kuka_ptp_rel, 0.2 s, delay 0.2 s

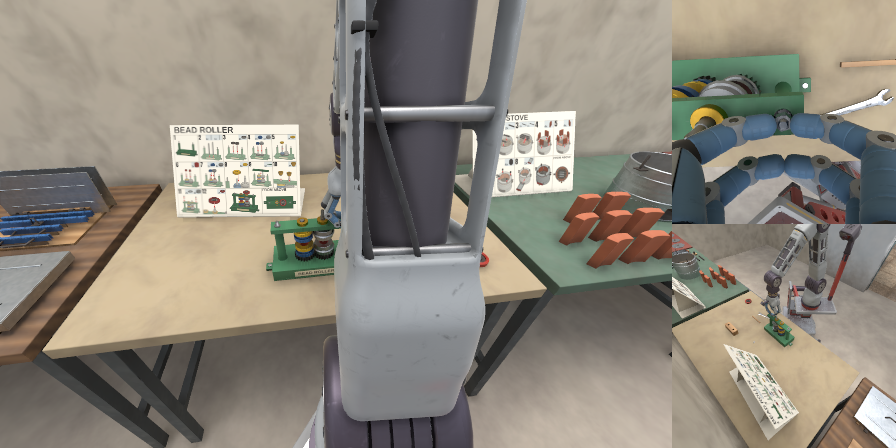R joints 52 10 125 -1 45 87, 552 -324 145, 0 -1 -100, -75 -66 1, 10, tips 19 -13 131, 18 13 131, -18 7 129, -18 -7 130. Torso joints 344. Head -56 37. Camera 283 118 530, 45 -66 -60, -82 -57 0

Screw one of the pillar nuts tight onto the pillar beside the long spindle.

PTP_REL {A1 0.89, A2 0.55, A3 -0.79, A4 0.17, A5 0.25, A6 -26.05}
GRIP(17.8)
SET_thumb({thumb_x 0.0, thumb_y 1.0, thumb_z 0.0})
SET_index({index_x 0.0, index_y -2.4, index_z -0.9})
SET_middle({middle_x 0.0, middle_y 1.5, middle_z 0.7})
SET_ring({ring_x 0.0, ring_y -1.5, ring_z 0.7})
